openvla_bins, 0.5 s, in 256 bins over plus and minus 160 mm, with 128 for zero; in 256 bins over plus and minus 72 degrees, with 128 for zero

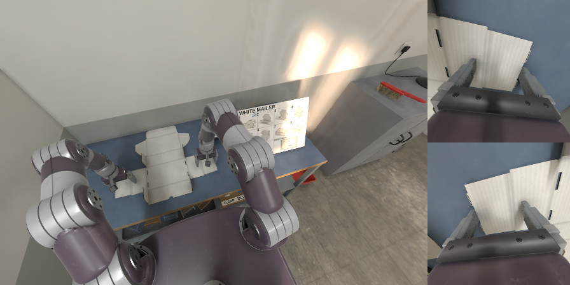R -43 111 932, -4 60 80, -96 20 -20, 94. L -466 213 855, 3 58 81, -96 26 -15, 94. Base. Head -18 53. Camera 827, 0 -60 -80

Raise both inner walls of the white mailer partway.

127 122 120 128 128 128 255 128 122 120 129 129 127 255 128 128 128 128 128
